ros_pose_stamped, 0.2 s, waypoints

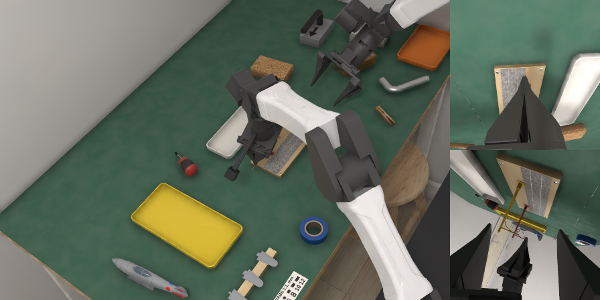R 513 -172 90, 32 77 -55, -93 15 -32, 75. L 537 106 91, 18 -24 -95, 98 16 14, 0. Camera 41 715 1068, 45 -47 -76, -80 -59 -12
right_pose: {position: {x: 0.5128, y: -0.1717, z: 0.0898}, orientation: {x: -0.625, y: 0.620, z: 0.182, w: 0.438}}
right_gripper: {position: 0.0750}
left_pose: {position: {x: 0.5373, y: 0.1057, z: 0.0906}, orientation: {x: 0.647, y: 0.748, z: -0.032, w: 0.147}}
left_gripper: {position: 0.0000}

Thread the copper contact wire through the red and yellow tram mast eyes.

right_pose: {position: {x: 0.5128, y: -0.1717, z: 0.0898}, orientation: {x: -0.625, y: 0.619, z: 0.182, w: 0.439}}
left_pose: {position: {x: 0.5368, y: 0.1043, z: 0.0906}, orientation: {x: 0.647, y: 0.747, z: -0.032, w: 0.147}}
